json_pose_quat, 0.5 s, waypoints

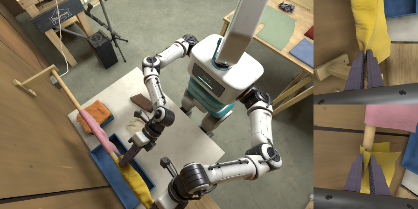R 699 68 472, 85 4 -53, -53 -2 -85, 14. L 697 268 480, 58 2 -82, -81 -2 -58, 6. Base. Camera 611 214 1152, -24 -35 -91, -78 62 -4
{"right": {"position": [0.699, 0.068, 0.472], "rotation": [0.352, -0.630, 0.606, -0.336], "gripper": 0.014}, "left": {"position": [0.697, 0.268, 0.480], "rotation": [0.219, -0.684, 0.663, -0.210], "gripper": 0.006}, "base": [0.000, 0.000, 0.000]}

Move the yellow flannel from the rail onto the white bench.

{"right": {"position": [0.701, 0.068, 0.470], "rotation": [0.351, -0.630, 0.607, -0.335], "gripper": 0.006}, "left": {"position": [0.699, 0.268, 0.478], "rotation": [0.217, -0.684, 0.664, -0.209], "gripper": 0.005}}
